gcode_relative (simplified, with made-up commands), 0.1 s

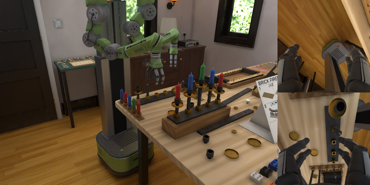R 414 -9 160, -1 1 -100, -98 19 1, 76, tips 18 -46 146, 18 46 147, -18 45 147, -18 -45 146. L 128 464 128, 0 0 -100, 70 -71 0, 126, tips 18 74 147, 18 -74 147, -18 -74 147, -18 74 147. Base. Camera 1305 -827 599, -73 56 -40, 61 79 -2

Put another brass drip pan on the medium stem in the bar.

T1 G91 G1 X23.7 Y-2.8 Z-12.4 A0.0 B0.0 C0.0 S76.5
T2 G91 G1 X0.6 Y0.2 Z-0.2
